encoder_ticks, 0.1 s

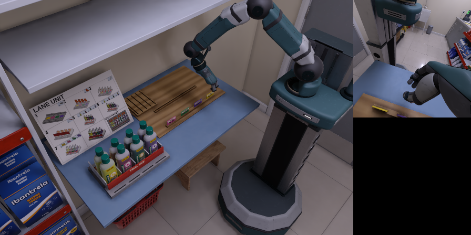R joints 61 41 99 69 -132, 225 -370 1052, -41 -18 -89, 15 95 -26, 21, tips 15 30 124, 21 65 125, 4 66 125. Torso joints 796. Base. Camera 1146 356 2022, -47 -50 -72, -74 68 1
2742,2517,3173,2837,545,21,15,30,124,21,65,125,4,66,125,796,0,0,2048

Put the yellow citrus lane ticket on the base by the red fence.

2806,2601,3118,2846,421,10,16,40,120,21,57,123,4,60,124,796,0,0,2048
